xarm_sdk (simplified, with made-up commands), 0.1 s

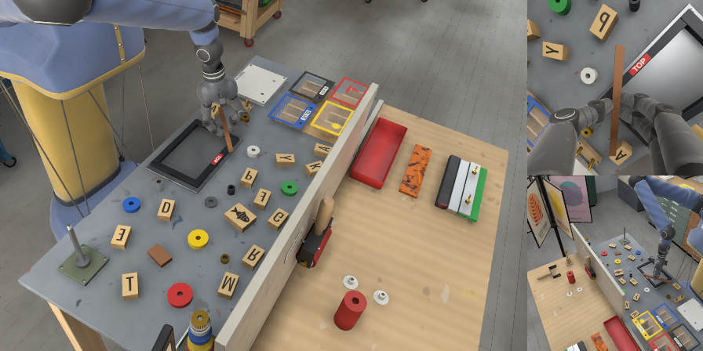R 602 50 85, 17 11 -98, -67 -72 -20, 9, tips 0 -15 177, 15 17 178, -15 17 178. Base. Camera 1171 -743 938, -32 60 -73, 82 56 11
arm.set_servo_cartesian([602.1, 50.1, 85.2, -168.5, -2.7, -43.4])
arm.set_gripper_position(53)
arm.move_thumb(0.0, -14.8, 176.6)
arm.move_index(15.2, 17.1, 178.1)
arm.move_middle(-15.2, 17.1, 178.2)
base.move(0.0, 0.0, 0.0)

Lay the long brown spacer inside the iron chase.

arm.set_servo_cartesian([585.5, 12.7, 80.9, -171.5, 0.8, -60.4])
arm.set_gripper_position(0)
arm.move_thumb(0.0, -6.9, 173.6)
arm.move_index(15.2, 10.5, 176.0)
arm.move_middle(-15.2, 10.6, 176.1)
base.move(-0.1, -0.1, 0.0)
